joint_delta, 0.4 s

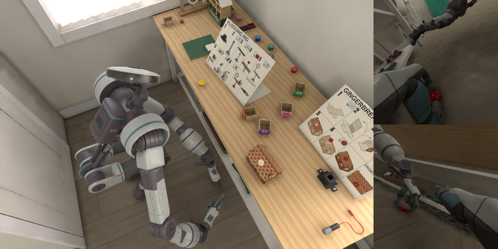R joints 14 43 -18 61 19 60 28, 370 -515 63, 61 33 -72, 73 10 67, 25, tips 72 128 92, 38 177 119, 7 170 142. L joints 76 -3 -92 57 55 -28 -33, 480 -340 6, 0 -3 -100, 4 100 -3, 18, tips 25 -31 133, 26 -84 135, 9 -54 82. Torso joints 69. Base. Camera 91 -842 1915, 22 48 -85, 84 -54 -9

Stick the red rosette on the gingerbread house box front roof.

R499500501501500500500499t500500499m500500500 L502515496541461487549485t500496499i501507497m500500498
